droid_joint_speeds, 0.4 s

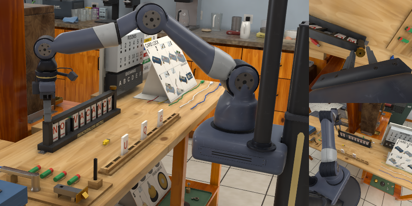R joints -31 63 39 0 78 -7, 606 323 919, 0 0 -100, -61 79 0, 35. Torso joints 498. Base. Camera -239 1512 1389, 36 -89 -28, -92 -38 5

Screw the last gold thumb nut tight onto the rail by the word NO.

[0.00, 0.01, -0.02, 0.00, 0.02, -2.08, 0.68, 0.000, 0.000, 0.000, 0.000]
